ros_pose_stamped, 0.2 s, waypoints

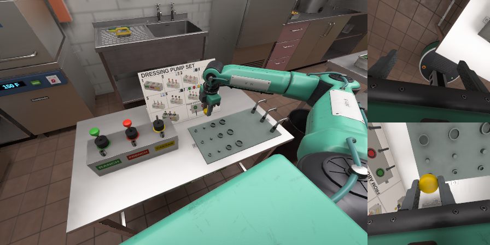R 538 -377 144, 1 0 -100, -100 8 -1, 32. L 449 392 276, 0 0 -100, 26 -97 0, 110. Base. Head -27 48. Camera 124 -36 649, 59 -30 -75, -46 -89 0
right_pose: {position: {x: 0.5377, y: -0.3773, z: 0.1444}, orientation: {x: -0.679, y: 0.734, z: -0.005, w: 0.004}}
right_gripper: {position: 0.0321}
left_pose: {position: {x: 0.4491, y: 0.3916, z: 0.2758}, orientation: {x: -0.991, y: -0.130, z: 0.002, w: 0.000}}
left_gripper: {position: 0.1100}
base: {forward: 0.0000, left: 0.0000, turn_left: 0.000}
head: {pan: -0.474, tilt: 0.843}

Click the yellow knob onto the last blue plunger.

right_pose: {position: {x: 0.5452, y: -0.3255, z: 0.1695}, orientation: {x: -0.679, y: 0.734, z: -0.003, w: 0.005}}
right_gripper: {position: 0.0232}
left_pose: {position: {x: 0.4491, y: 0.3917, z: 0.2758}, orientation: {x: -0.991, y: -0.130, z: 0.002, w: 0.000}}
base: {forward: 0.0000, left: 0.0002, turn_left: 0.000}
head: {pan: -0.472, tilt: 0.843}
